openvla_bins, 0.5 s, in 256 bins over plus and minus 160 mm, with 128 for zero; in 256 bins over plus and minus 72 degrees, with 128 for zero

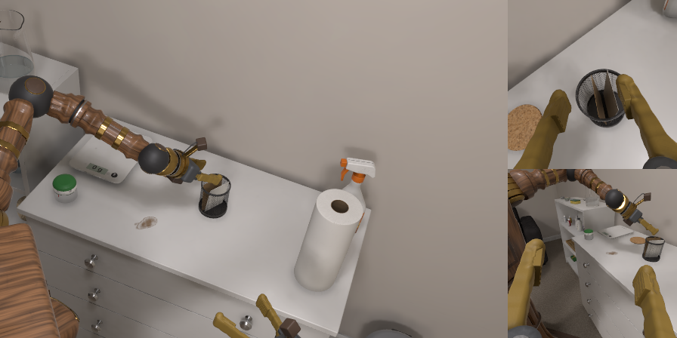R -23 271 1081, -65 -55 52, 69 -13 71, 100. L -122 8 1507, 54 15 83, 64 57 -52, 54. Camera 1212, 15 -71 -69

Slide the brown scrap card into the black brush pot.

128 128 128 128 128 128 255 85 124 71 128 128 128 255
